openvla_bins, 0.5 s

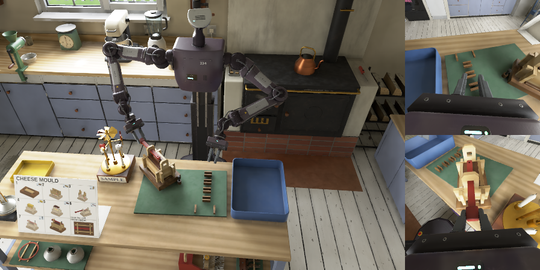R -361 32 1882, 47 88 3, -78 43 -46, 27. L 53 139 1726, -30 95 -13, -91 -24 32, 26. Base. Camera 1409, -2 -75 -66

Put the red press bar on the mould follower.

153 148 104 128 128 128 0 128 128 128 128 128 128 59 128 128 128
